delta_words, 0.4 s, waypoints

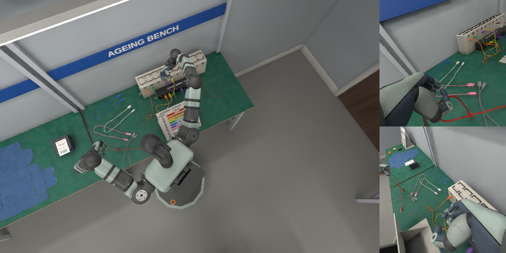R -135 1370 751, 5 60 -80, -76 54 36, 10, tips 14 23 91, 14 56 91, 5 37 62, -8 34 55. L -545 1526 330, 43 89 14, 33 -1 -94, 0, tips 16 -31 91, 17 -42 92, 6 -38 53, -9 -36 48. Base. Camera 2523, 2 95 30, 100 -2 0

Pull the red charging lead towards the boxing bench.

R left 1 near 1 tipaway 0 close 1t500500500i500500500m499500501r500500500 L left 89 down 98 near 65 ccw 9 open 1t500494497i500506496m500500499r500501500 B500500500
